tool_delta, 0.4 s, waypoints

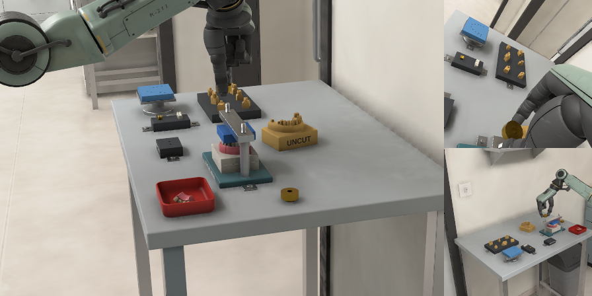R -10 351 1320, 1 100 0, 16 0 99, 12, tips 20 34 149, 21 76 150, 9 54 76, -13 51 68. Camera 495, -1 34 94, 100 4 0

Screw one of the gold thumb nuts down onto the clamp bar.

R495489510500501490488t501507498i501494498m500500500r500501500
